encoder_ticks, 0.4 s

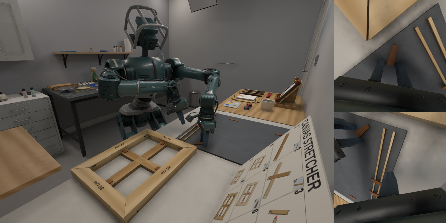R joints 89 22 -96 117 70 -71 140, 384 29 67, 23 27 -93, -61 -71 -36, 0. L joints 89 10 -102 66 94 -78 -65, 540 29 20, 0 0 -100, -86 51 0, 30. Torso joints 305. Base. Camera 974 -489 422, -77 54 -35, 57 82 0
3058,2297,953,3383,2843,1245,3639,0,3057,2156,885,2796,3118,1159,1312,30,305,0,0,2048

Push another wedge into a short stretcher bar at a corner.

3058,2297,953,3382,2844,1246,3638,0,3055,2156,884,2795,3117,1161,1312,0,304,0,0,2048
